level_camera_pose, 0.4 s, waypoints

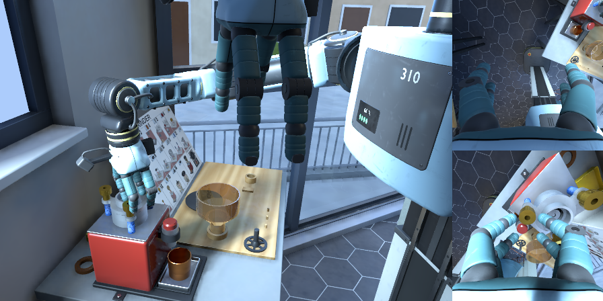R -174 376 571, 8 99 6, -56 0 83, 31, tips 19 -24 131, 19 24 131, -19 23 131, -19 -23 131. L 28 99 291, 0 100 0, -17 0 99, 112, tips 19 66 131, 19 -66 131, -19 -66 131, -19 66 131. Base. Camera 605, 1 42 91, 100 -3 0
R456594393508599506444500583031t500500500i500500500m500500500r500500500 L507525323500600500483500599112t500500500i500500500m500500500r500500500 B500500500

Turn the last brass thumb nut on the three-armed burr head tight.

R452594395499599510400500492031t500499500m500500499
